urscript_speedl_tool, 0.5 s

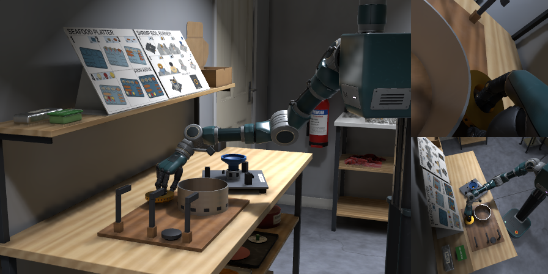R -132 525 1716, -18 98 -1, -64 -13 -76, 21, tips 14 32 124, 23 67 126, 6 68 126, -10 41 57, -22 41 52. Base. Camera 1390, 0 19 98, 100 0 0

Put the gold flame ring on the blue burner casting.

speedl(in_tool([-0.002, 0.001, -0.019, -0.11, 0.01, 0.01]), a=5)
rq_move(239)
set_thumb([0.000, 0.000, 0.000])
set_index([0.001, -0.002, 0.001])
set_middle([0.000, -0.002, -0.002])
set_ring([-0.002, 0.001, -0.001])
set_little([0.000, 0.000, 0.000])
set_base([0.000, 0.000, 0.000])
